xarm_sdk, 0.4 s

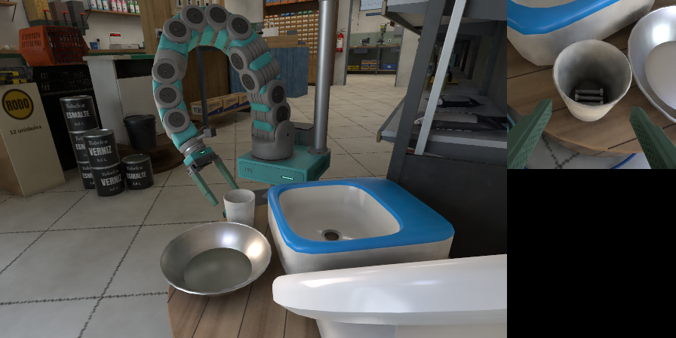R 430 53 424, 4 67 -74, 100 -5 0, 80. Camera 983 490 775, -79 -49 -37, -52 86 -3
arm.set_servo_cartesian([429.8, 52.9, 424.1, 179.9, -41.9, 87.0])
arm.set_gripper_position(850)

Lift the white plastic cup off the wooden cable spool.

arm.set_servo_cartesian([429.4, 86.7, 384.0, 179.9, -41.8, 87.0])
